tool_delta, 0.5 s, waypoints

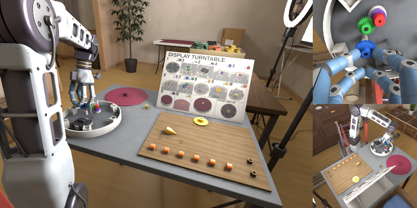R -314 333 595, -14 95 -27, 88 0 -48, 18, tips 18 -14 146, 18 20 147, -18 7 146, -18 -7 146. Base. Camera 1168, 2 48 88, 100 -5 0

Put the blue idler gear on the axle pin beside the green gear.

R503499508500500500485t500504498i500494498m500497499r500503499 B500500500
